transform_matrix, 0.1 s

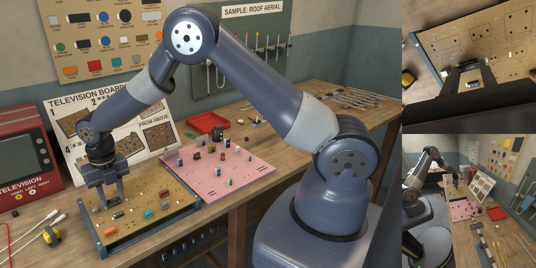R 561 237 47, 0 0 -100, -29 -96 0, 39. Base. Camera -31 540 564, 57 -67 -47, -78 -63 -4
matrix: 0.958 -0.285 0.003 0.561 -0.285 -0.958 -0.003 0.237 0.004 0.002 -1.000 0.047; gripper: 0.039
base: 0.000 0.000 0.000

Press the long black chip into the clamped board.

matrix: 0.958 -0.286 -0.001 0.561 -0.286 -0.958 0.003 0.237 -0.002 -0.002 -1.000 0.041; gripper: 0.029
